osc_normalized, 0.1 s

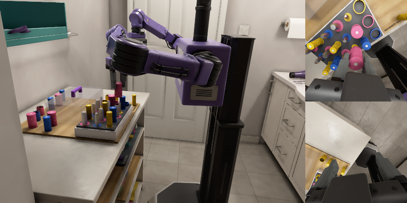R 353 -372 1062, 0 0 -100, -83 -55 0, 94. L 403 58 984, 0 -1 -100, -82 -57 0, 35. Camera 254 1028 1266, -1 -94 -34, -100 -1 4

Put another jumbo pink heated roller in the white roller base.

[0.000, 0.000, 0.000, 0.000, 0.000, 0.000, -1.00, 0.003, 0.074, -0.019, 0.000, 0.000, -0.005, 0.43]
